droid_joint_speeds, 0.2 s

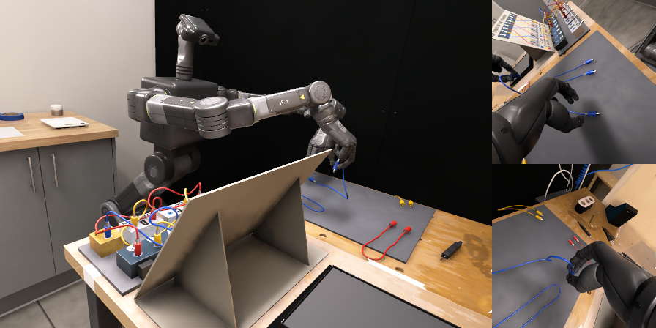R joints 96 13 -74 60 64 -77 47, 662 -34 1029, -7 12 -99, 100 3 -7, 7, tips 15 35 124, 24 56 125, 6 57 125, -10 42 56, -22 41 51. L joints 92 38 -83 73 115 -79 -65, 543 171 951, 4 7 -100, 12 99 8, 34, tips 15 -22 124, 23 -71 125, 7 -71 125, -10 -40 66, -21 -39 59. Torso joints 259. Base. Camera 814 -949 1292, -43 84 -32, 87 48 8

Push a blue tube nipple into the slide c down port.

[0.01, 0.00, 0.00, 0.00, 0.00, -0.01, 0.00, 1.00, 0.000, 0.000, 0.000, 0.000, 0.000, 0.000, 0.000, 0.000, 0.000, 0.000, 0.000, 0.000, 0.000, 0.000, 0.000, 0.18, 0.18, -0.24, 0.41, -0.21, 0.51, 0.85, 0.65, 0.000, 0.000, 0.000, 0.000, 0.000, 0.000, 0.000, 0.000, 0.000, 0.000, 0.000, 0.000, 0.000, 0.000, 0.000, -0.004, 0.000, 0.000, 0.00]
